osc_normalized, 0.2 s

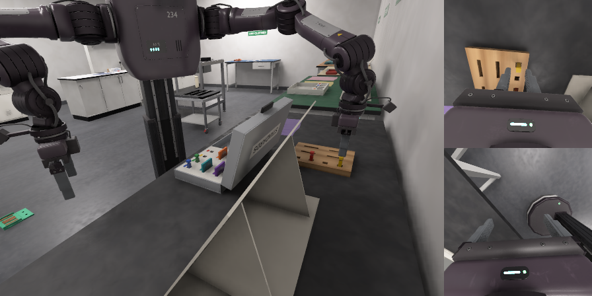R 348 -363 93, 0 0 -100, -100 0 0, 110. L 599 376 75, 0 0 -100, 48 -88 0, 31. Base. Camera 959 -244 388, -80 43 -42, 49 87 -5

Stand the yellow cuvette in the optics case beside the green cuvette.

[0.000, 0.000, 0.000, 0.000, 0.000, 0.000, -1.00, -0.001, -0.003, -0.058, 0.000, 0.000, 0.000, 0.44, 0.000, 0.000, 0.000]
